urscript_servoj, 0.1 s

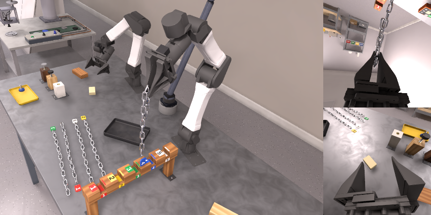R joints -55 -11 144 47 31 75, 300 -354 116, 71 48 -52, 66 -71 24, 75. L joints -16 -15 61 74 96 7, 319 387 413, 80 34 -50, -42 91 -5, 14. Camera 625 977 839, -42 -70 -58, -88 46 8
servoj([-0.9686, -0.1899, 2.5050, 0.8148, 0.5467, 1.3017]) # right
rq_move(0) # right
servoj([-0.2746, -0.2674, 1.0680, 1.2960, 1.6831, 0.1185]) # left
rq_move(209) # left

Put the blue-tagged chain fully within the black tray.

servoj([-0.2094, -0.2585, 1.0291, 1.3700, 1.6130, 0.0784]) # left
rq_move(243) # left
